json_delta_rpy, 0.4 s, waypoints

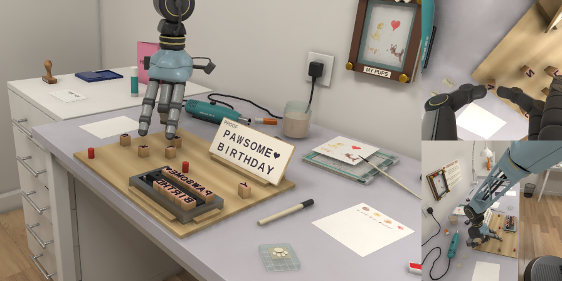R 702 47 45, -2 -1 -100, -80 -60 2, 18, tips 0 -22 158, 30 123 158, 0 20 160, -30 125 157. Base. Camera 75 -712 399, 66 65 -38, 72 -70 5

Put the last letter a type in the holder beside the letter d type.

{"arm": {"position": {"x": -0.4, "y": 0.8, "z": -9.7}, "thumb": {"thumb_x": 0.0, "thumb_y": -0.2, "thumb_z": 0.1}, "index": {"index_x": 0.0, "index_y": 2.6, "index_z": -2.6}, "middle": {"middle_x": 0.0, "middle_y": 0.1, "middle_z": -0.1}, "ring": {"ring_x": 0.0, "ring_y": -0.6, "ring_z": 0.5}}, "base": {"forward": 0.1, "left": 0.0, "turn_left": 0.0}}
